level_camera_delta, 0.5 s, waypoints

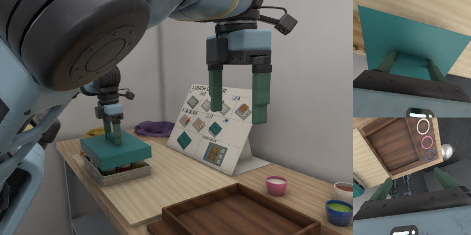R 93 85 465, 0 100 0, 39 0 -92, 110. L -221 255 929, 2 100 4, 53 3 -85, 79. Base. Camera 380, -1 20 98, 100 3 0

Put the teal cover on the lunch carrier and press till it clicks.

R500500500 L499513499500500500491 B500500500
